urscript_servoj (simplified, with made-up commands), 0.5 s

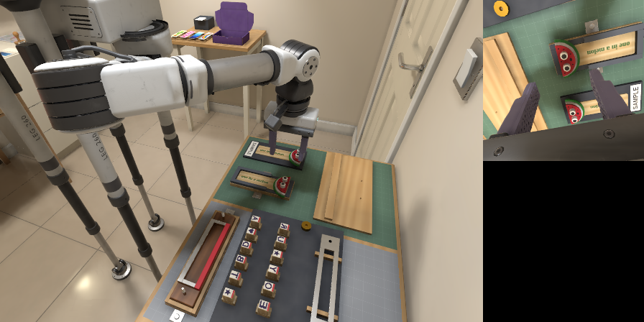R joints 70 107 -85 126 -73 83 -34, 618 -32 151, 0 1 -100, -100 1 0, 60. Torso joints 596. Base. Camera 699 -534 563, -28 70 -66, 93 35 -3
servoj([1.2294, 1.8683, -1.4886, 2.2060, -1.2775, 1.4537, -0.5924])
rq_move(115)
set_torso([0.596])
set_base([0.000, 0.000, 0.0000])

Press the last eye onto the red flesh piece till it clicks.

halt
